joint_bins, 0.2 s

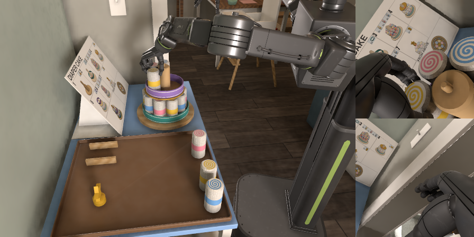R joints 138 71 -111 130 -108 72 -118, 476 -251 1174, 26 0 -97, 97 0 26, 81, tips 13 -10 103, 18 89 104, 3 89 105, -11 90 102, -24 88 86. L joints 107 28 -112 88 74 -52 57, 628 80 1015, 2 1 -100, -98 21 -1, 45, tips 12 -10 104, 19 -66 106, 6 -67 106, -9 -36 47, -18 -35 43. Torso joints 715. Base. Camera 331 941 1447, 19 -79 -59, -97 -23 0

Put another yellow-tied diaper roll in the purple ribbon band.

128 128 128 128 128 128 128 255 128 128 128 128 128 128 128 128 128 128 128 128 128 128 128 130 129 129 129 130 126 126 154 128 130 128 128 126 128 128 126 128 128 128 128 128 128 128 128 128 128 128
